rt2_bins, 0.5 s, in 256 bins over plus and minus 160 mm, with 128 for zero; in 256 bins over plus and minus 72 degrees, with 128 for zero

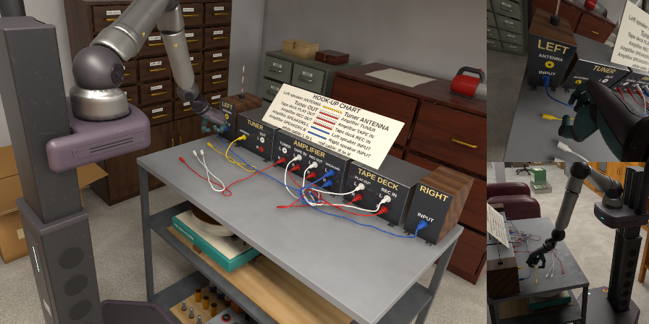R 593 192 73, 11 22 -97, 89 -45 0, 13, tips 17 27 106, 17 66 107, 6 43 74, -9 41 66, -21 39 59. Base. Camera -349 -902 697, 64 62 -46, 72 -69 6

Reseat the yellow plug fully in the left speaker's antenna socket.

0 128 124 117 128 127 140 226 128 127 129 127 134 131 128 128 129 127 128 130 128 128 130 128 128 128
